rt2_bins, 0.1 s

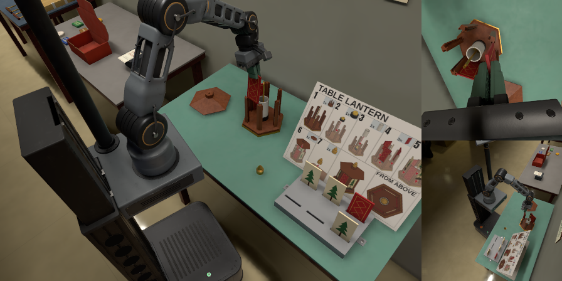R 512 80 1077, 6 -25 -97, -98 -22 0, 3. Base. Camera -14 -669 1754, 26 62 -74, 86 -49 -11

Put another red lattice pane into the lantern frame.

0 128 127 127 128 128 128 255 128 128 128
